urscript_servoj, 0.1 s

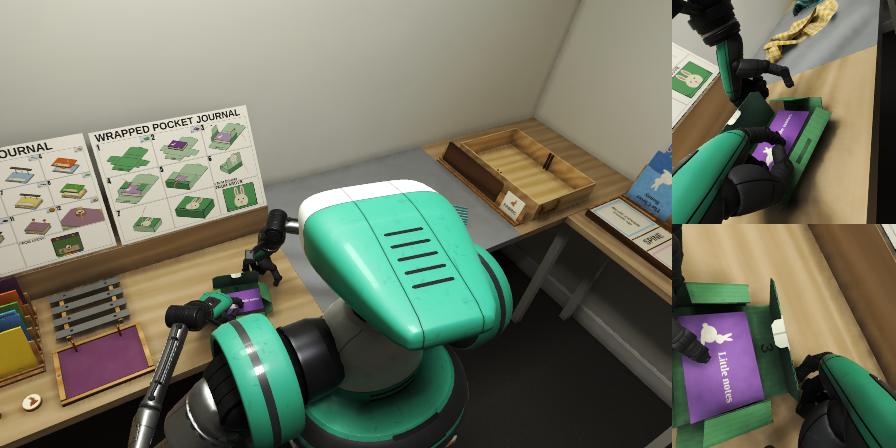R joints 66 20 -74 79 55 -76 25, 509 -13 23, -32 -20 -93, 79 48 -38, 43, tips 15 8 117, 14 88 118, 6 44 74, -10 41 66, -21 39 60. L joints 8 44 -23 118 51 -54 -15, 426 134 18, 9 -9 -99, -66 74 -13, 0, tips 33 -78 94, 29 -110 121, 5 -40 64, -10 -38 59, -22 -38 54. Torso joints 258. Base. Camera -315 336 1066, 61 -42 -67, -49 -87 10
servoj([1.1490, 0.3438, -1.2833, 1.3843, 0.9545, -1.3291, 0.4310]) # right
rq_move(142) # right
set_thumb([0.015, 0.008, 0.117]) # right
set_index([0.014, 0.088, 0.118]) # right
set_middle([0.006, 0.044, 0.074]) # right
set_ring([-0.010, 0.041, 0.066]) # right
set_little([-0.021, 0.039, 0.060]) # right
servoj([0.1355, 0.7664, -0.4065, 2.0674, 0.8917, -0.9380, -0.2687]) # left
rq_move(255) # left
set_thumb([0.033, -0.078, 0.094]) # left
set_index([0.029, -0.110, 0.121]) # left
set_middle([0.005, -0.040, 0.064]) # left
set_ring([-0.010, -0.038, 0.059]) # left
set_little([-0.022, -0.038, 0.054]) # left
set_torso([0.258])
set_base([0.000, 0.000, 0.0000])

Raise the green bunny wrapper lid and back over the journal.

servoj([1.1521, 0.3406, -1.2822, 1.3835, 0.9643, -1.3390, 0.4252]) # right
rq_move(144) # right
set_thumb([0.016, 0.008, 0.118]) # right
set_index([0.016, 0.086, 0.118]) # right
set_middle([0.006, 0.043, 0.075]) # right
servoj([0.1573, 0.7549, -0.4341, 2.0484, 0.8638, -0.9771, -0.2598]) # left
set_thumb([0.032, -0.078, 0.094]) # left
set_index([0.029, -0.099, 0.124]) # left
set_little([-0.021, -0.038, 0.054]) # left
set_base([0.000, 0.000, 0.0001])
